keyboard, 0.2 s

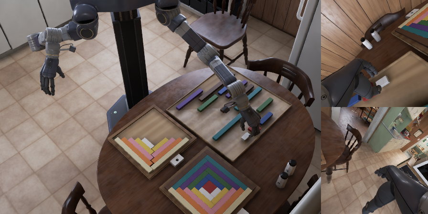R -555 1170 1153, 0 100 0, -28 0 -96, 96, tips 15 -12 123, 21 106 124, 4 106 125, -13 107 122, -28 104 102. L 360 1375 989, 0 100 0, -68 0 73, 32, tips 15 -23 124, 23 -70 126, 6 -70 125, -10 -41 66, -22 -39 60. Base. Camera 1434, -4 76 65, 100 5 0

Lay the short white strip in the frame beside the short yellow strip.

L> a1 f8
